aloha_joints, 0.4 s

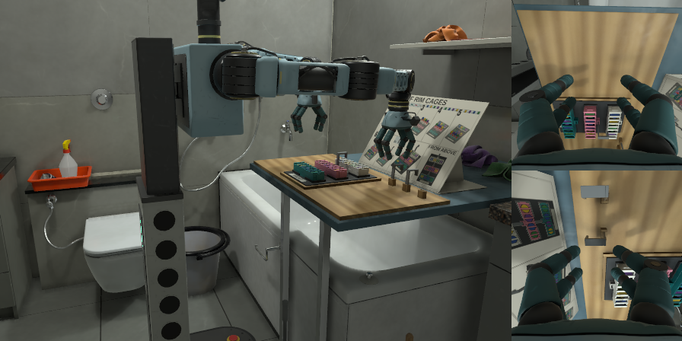R joints 87 16 -90 54 -91 88 38, 599 -118 106, -1 1 -100, -100 0 1, 44, tips 19 -30 131, 19 30 131, -19 30 131, -19 -30 131. L joints 109 50 -110 106 -80 82 54, 467 205 148, 0 0 -100, 100 1 0, 64, tips 19 40 131, 19 -40 131, -19 -40 131, -19 39 131. Torso joints 724. Base. Camera -218 -1133 380, 33 91 -26, 94 -34 0
[1.907, 0.868, -1.922, 1.846, -1.392, 1.429, 0.937, 0.57, 0.019, 0.040, 0.131, 0.019, -0.040, 0.131, -0.019, -0.040, 0.131, -0.019, 0.039, 0.131, 1.525, 0.279, -1.568, 0.943, -1.592, 1.537, 0.661, 0.39, 0.019, -0.030, 0.131, 0.019, 0.030, 0.131, -0.019, 0.030, 0.131, -0.019, -0.030, 0.131, 0.724, 0.000, 0.000, 0.000]

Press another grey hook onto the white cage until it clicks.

[1.906, 0.868, -1.922, 1.846, -1.391, 1.429, 0.937, 0.57, 0.019, 0.040, 0.131, 0.019, -0.040, 0.131, -0.019, -0.040, 0.131, -0.019, 0.039, 0.131, 1.514, 0.270, -1.575, 0.916, -1.603, 1.521, 0.643, 0.39, 0.018, -0.031, 0.131, 0.019, 0.030, 0.131, -0.019, 0.030, 0.131, -0.019, -0.030, 0.131, 0.724, 0.000, 0.000, 0.000]
